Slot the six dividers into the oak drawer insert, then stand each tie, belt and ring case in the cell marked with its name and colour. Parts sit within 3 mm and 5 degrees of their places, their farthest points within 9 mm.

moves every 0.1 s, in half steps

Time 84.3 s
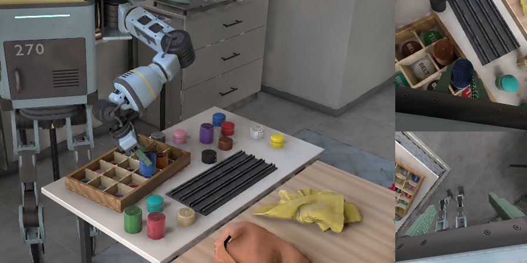C527 R348667637500600500403500475110e279645646 L468736651556582511519500402035e489657692

L500540500e490516495
L500532500
L500520500
L500510500
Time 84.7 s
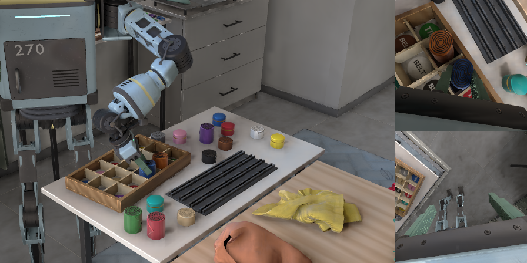C527 R348667637500600500403500475110e279645646 L468743651556582511519500402035e487661691

L500504500498500501518
hold
hold
hold
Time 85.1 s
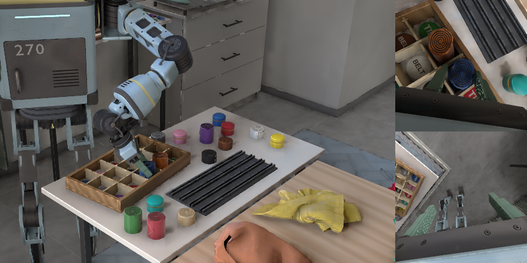C527 R348667637500600500403500475110e279644646 L468744651555583510519499402053e487661691

hold
hold
L500482500
L500460500
L501436502
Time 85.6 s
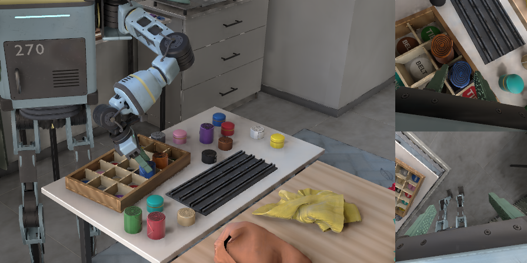C527 R348667637500600500403500475110e279645646 L468738651555583510519499402053e489659691

L506426510500496500514
L528444542502490499500
L548474575502484499500e554476554
L558496590500482500500
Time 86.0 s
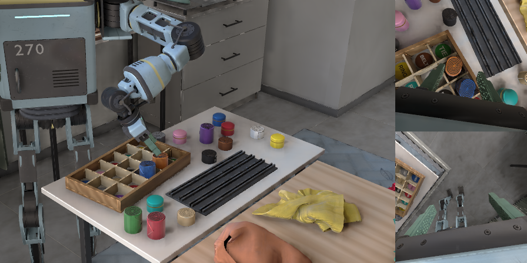C527 R348667637500600500403500475110e279645646 L475728662555582514527499404067e497652699

L563500591500482500500
L561504593503482500500
L558504590500482500500
L558504590500482500500
